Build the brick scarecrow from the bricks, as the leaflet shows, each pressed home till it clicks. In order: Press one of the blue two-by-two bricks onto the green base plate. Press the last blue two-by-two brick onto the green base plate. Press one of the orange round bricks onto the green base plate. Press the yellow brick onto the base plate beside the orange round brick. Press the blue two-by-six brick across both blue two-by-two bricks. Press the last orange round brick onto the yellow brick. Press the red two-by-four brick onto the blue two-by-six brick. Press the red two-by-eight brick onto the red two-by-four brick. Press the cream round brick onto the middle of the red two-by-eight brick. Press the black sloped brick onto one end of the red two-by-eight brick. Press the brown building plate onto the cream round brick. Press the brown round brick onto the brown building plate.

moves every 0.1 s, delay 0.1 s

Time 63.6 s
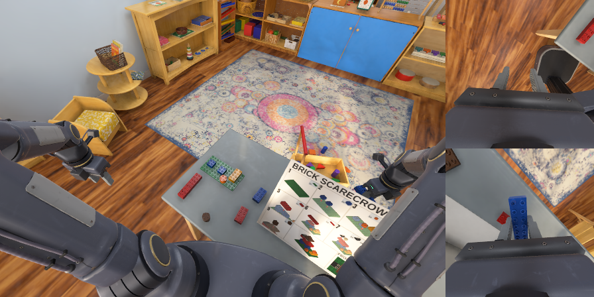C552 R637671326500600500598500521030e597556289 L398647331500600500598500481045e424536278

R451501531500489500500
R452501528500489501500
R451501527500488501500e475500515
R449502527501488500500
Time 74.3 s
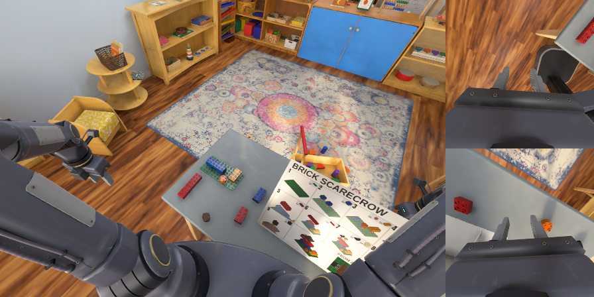C552 R664678302499600500599501488046e612565282 L398647331500600500598500481045e424536278

R533503475500510500500
R521509484500507500500
R510512492
R503511497
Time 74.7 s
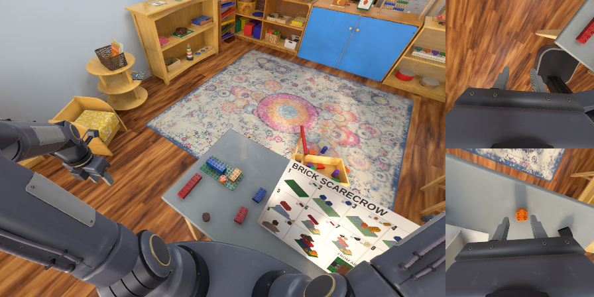C552 R678680292499600500596501473046e619571278 L398646331500600500598500481045e423536278

R499507499
hold
hold
hold
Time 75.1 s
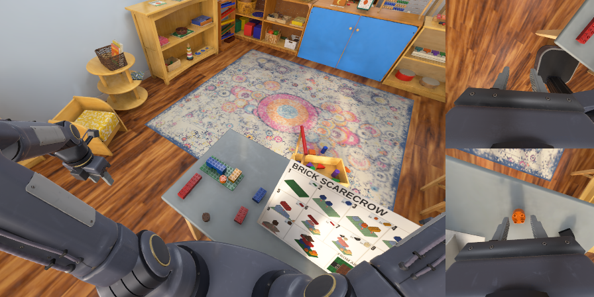C552 R678683291500600500596500473046e620574278 L398647331500600500598500481045e424536278

hold
hold
hold
R499499500
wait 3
R499506500
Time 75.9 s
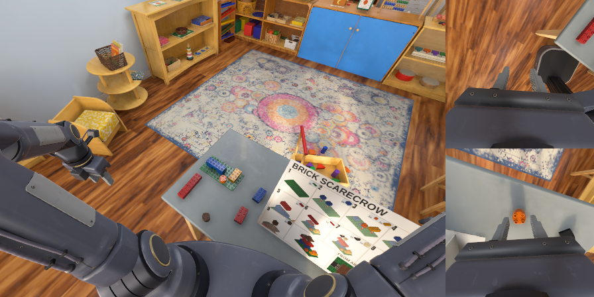C552 R678683292500600500596500473046e620573278 L398647331500600500598500481045e424536278

R498512501
R498514501
R499511500
hold
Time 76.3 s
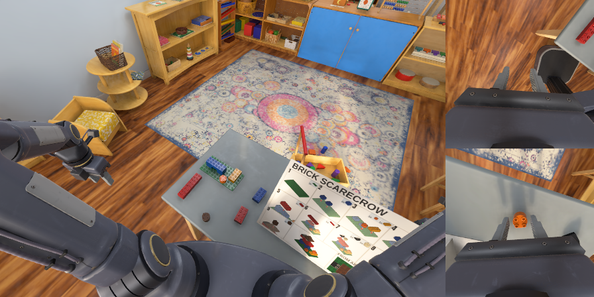C552 R678688292500600500596500473046e621576279 L398647331500600500598500481045e424536278

hold
R500499500
R500499499500500500471
hold
hold
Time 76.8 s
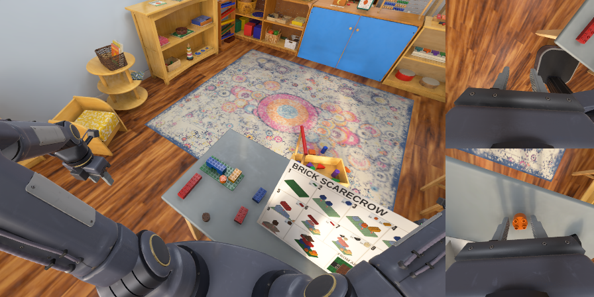C552 R678689292500600500596500473046e622577279 L398647331500600500598500481045e424536278

hold
hold
hold
hold
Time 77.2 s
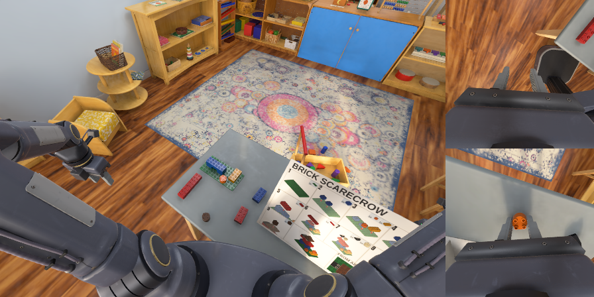C552 R678689292500600500596500473030e622577279 L398647331500600500598500481045e424536278

hold
R499495500
R499487500
R493480505
R482478513
R469483523e478479513
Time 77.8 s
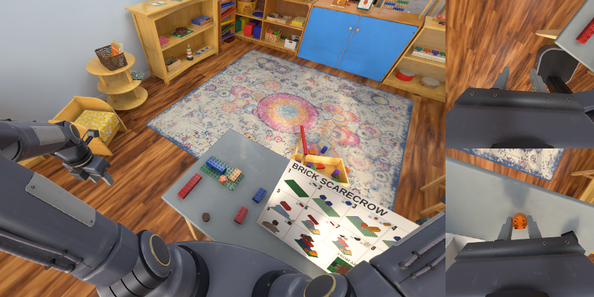C552 R677684293500600500596500473030e620573279 L398646331500600500598500481045e423536278

R461489530e475481518
R457495533500499500500
R455498533500495500500
R454499533500491500500
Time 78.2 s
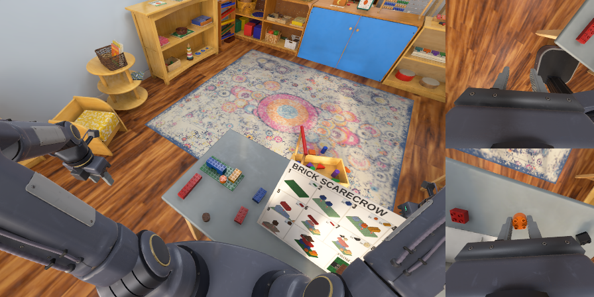C552 R662680305500600500596500473030e610566285 L398647331500600500598500481045e424536278

R454500533500489501500
R454501533500487501500
R455501532500487500500
R454501533501487500500
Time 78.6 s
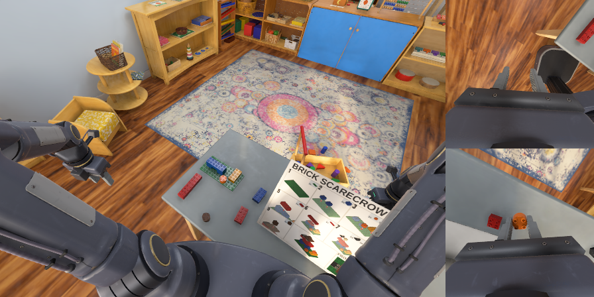C552 R643680319500600500599500488030e601561291 L398647331500600500598500481045e424536278

R454501532500487500500
R455502531500486500500e474500517
R454502532500486500500
R454502532500487500500
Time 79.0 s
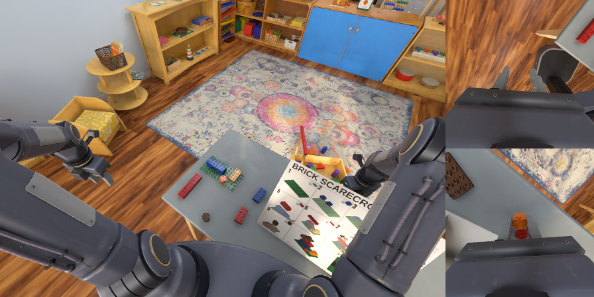C552 R624681333500600500600500508030e591560298 L398647331500600500598500481045e424536278

R455502531500487501500
R453503532501486501500
R455502530501487500500
R453502530501487500500
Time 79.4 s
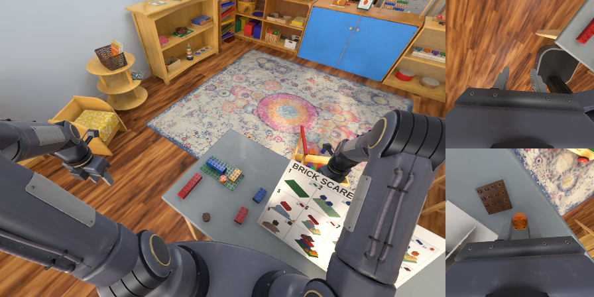C552 R605682346500600500596500527030e581561304 L398647331500600500598500481045e424536278

R452501529500487500500
R451501528500486500500
R452500525500487500500e470509512
R450500523500487500500
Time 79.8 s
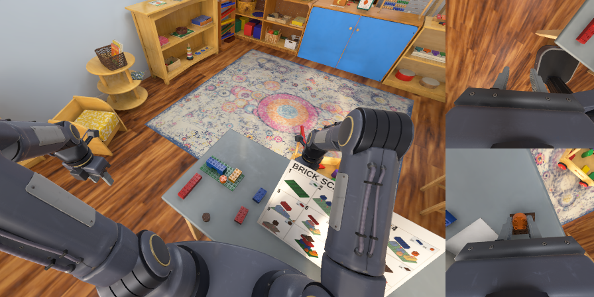C552 R585683359500600500589500546030e570565310 L398647331500600500598500481045e424536278

R448499520501487500500
R446497517501486500500
R446495512500486500500
R447494506500487501500
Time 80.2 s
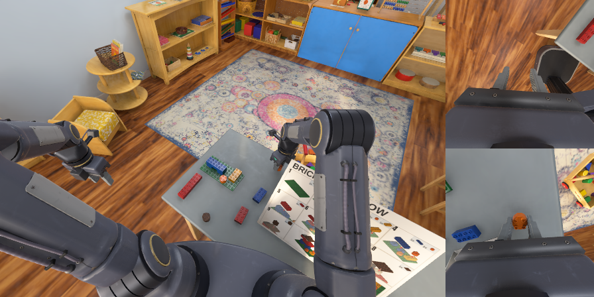C552 R563682368500600500578499562030e558567313 L398646331500600500598500481045e424536277

R447493498500487501500
R447490490500488500500
R447488483500490500500
R451487480500494500500
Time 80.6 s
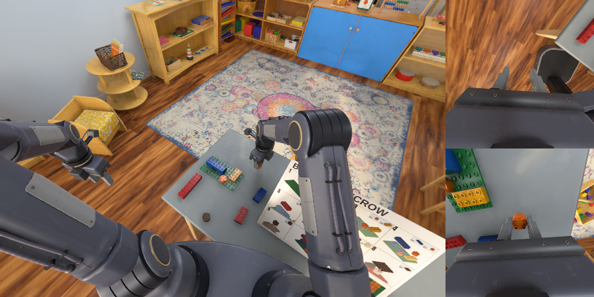C552 R540679368500600500565500576030e547566312 L398647330500600500598500481045e424536277

R454489480e471489486
R462494483e474494489
R473503488500500501500
R484508492
